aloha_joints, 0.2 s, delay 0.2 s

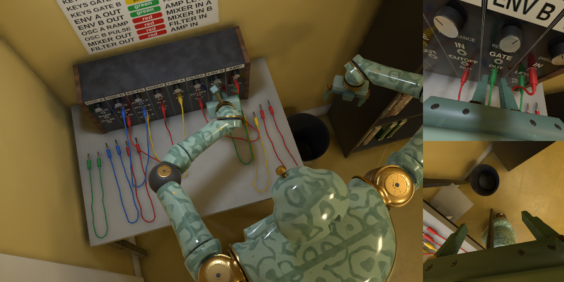R joints 108 77 -118 106 -118 86 -135, 414 -435 924, 0 -1 -100, -66 -75 1, 110. L joints 89 8 -103 81 52 -67 -79, 628 -42 952, 73 -19 -66, -24 -97 2, 23. Torso joints 337. Base. Camera 20 225 2227, 34 -12 -93, -46 -89 -6
[1.550, 0.140, -1.792, 1.406, 0.911, -1.177, -1.376, 0.21, 1.878, 1.342, -2.060, 1.848, -2.059, 1.508, -2.353, 1.00, 0.337, 0.000, 0.000, 0.000]

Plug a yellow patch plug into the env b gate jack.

[1.617, 0.247, -1.786, 1.781, 0.990, -1.454, -1.141, 0.21, 1.873, 1.339, -2.061, 1.845, -2.057, 1.503, -2.351, 1.00, 0.338, 0.000, 0.000, 0.000]
